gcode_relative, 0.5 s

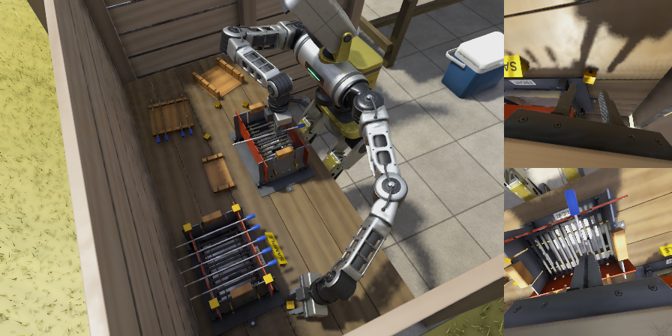R 308 99 203, 0 0 -100, 15 99 0, 4. L 523 590 52, 49 -20 -85, 39 92 0, 42. Base. Camera 688 748 1096, -22 -51 -83, -90 44 -4

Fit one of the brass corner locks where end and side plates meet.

T1 G91 G1 X-16.0 Y21.0 Z-25.4 A-0.3 B0.0 C4.8 S0.0
T2 G91 G1 X0.1 Y0.3 Z-0.4
